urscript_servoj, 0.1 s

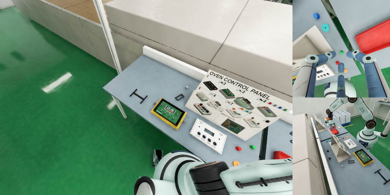R joints 70 34 87 11 61 102, 198 -506 1023, 5 7 -100, -100 -2 -5, 32, tips 0 -24 146, 21 12 146, -21 12 146. Torso joints 300. Base. Camera 37 219 1536, 51 6 -86, 12 -99 0
servoj([1.2262, 0.5905, 1.5150, 0.2002, 1.0591, 1.7844])
rq_move(197)
set_thumb([0.000, -0.024, 0.146])
set_index([0.021, 0.012, 0.146])
set_middle([-0.021, 0.012, 0.146])
set_torso([0.300])
set_base([0.000, 0.000, 0.0000])

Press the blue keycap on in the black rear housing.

servoj([1.1836, 0.7297, 1.3371, 0.2148, 1.0868, 1.9404])
rq_move(196)
set_thumb([0.000, -0.025, 0.146])
